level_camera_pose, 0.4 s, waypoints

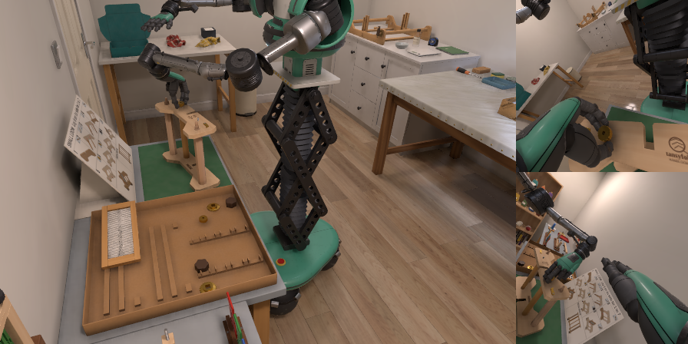R -375 343 1476, -9 88 -47, -15 -48 -87, 29, tips 56 104 74, 27 143 97, 5 153 102, -18 145 98, -39 121 88. L -288 503 1250, 3 100 -1, -37 0 -93, 25, tips 15 -27 124, 24 -69 125, 6 -67 125, -9 -41 57, -22 -40 52. Base. Camera 750, 0 54 84, 100 0 0
R406586619491588453485452413029t500500500i500500500m500500500r500500500l500500500 L428626563503600499463500407025t500500500i500500500m500500500r500500500l500500500 B500500500

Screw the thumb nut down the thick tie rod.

Rl499502497 L428626562502600500554499416028t500502500m500499500r500501502l501500502
